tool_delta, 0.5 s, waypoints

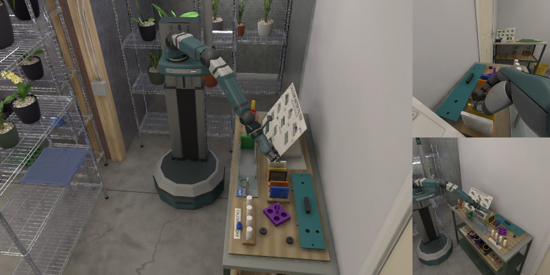R 307 1088 1171, 69 72 -10, -13 -1 -99, 7, tips 15 31 124, 16 63 125, 7 44 74. Base. Camera 1236, -2 63 77, 100 3 0

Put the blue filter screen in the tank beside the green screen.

R507516506499500499501t500500500i500500500m500500500 B500500500
